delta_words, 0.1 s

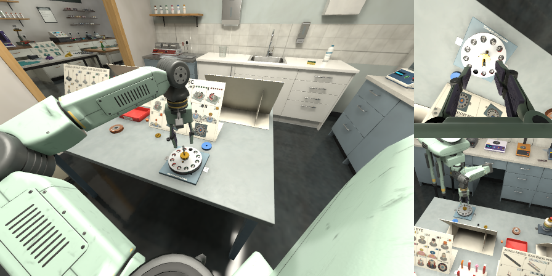R -93 352 405, 0 100 1, -99 0 -17, 49. Base. Head -34 40. Camera 493, 0 64 76, 100 0 0

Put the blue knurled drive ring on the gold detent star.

R right 16 up 16 away 22 tipnear 1 cw 4 open 17 B500500500
